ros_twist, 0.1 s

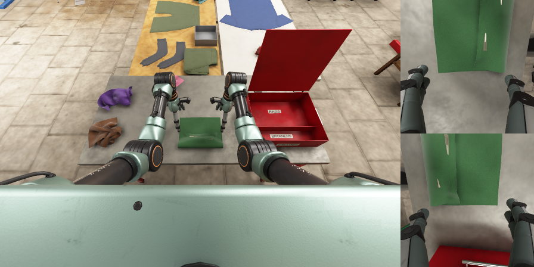R 547 -109 966, -14 15 -98, 99 3 -14, 126, tips 0 -76 145, 12 74 147, -12 74 146. L 548 109 966, -14 -15 -98, -99 3 13, 126, tips 0 75 146, 12 -74 147, -12 -74 146. Base. Head 0 63. Camera 118 0 1637, 45 0 -89, 0 -100 0

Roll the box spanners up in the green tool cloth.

right_twist: {linear: {x: -0.020, y: 0.001, z: 0.002}, angular: {x: 0.00, y: 0.07, z: -0.02}}
right_gripper: {position: 0.126}
right_thumb: {thumb_x: 0.000, thumb_y: 0.000, thumb_z: 0.000}
right_index: {index_x: 0.000, index_y: 0.000, index_z: 0.000}
right_middle: {middle_x: 0.000, middle_y: 0.000, middle_z: 0.000}
left_twist: {linear: {x: -0.012, y: 0.002, z: -0.006}, angular: {x: 0.01, y: 0.07, z: 0.11}}
left_gripper: {position: 0.126}
left_thumb: {thumb_x: 0.000, thumb_y: 0.000, thumb_z: 0.000}
left_index: {index_x: 0.000, index_y: 0.000, index_z: 0.000}
left_middle: {middle_x: 0.000, middle_y: 0.000, middle_z: 0.000}
cmd_vel: {linear: {x: 0.000, y: 0.000}, angular: {z: 0.00}}
head: {pan: 0.00, tilt: 0.00}
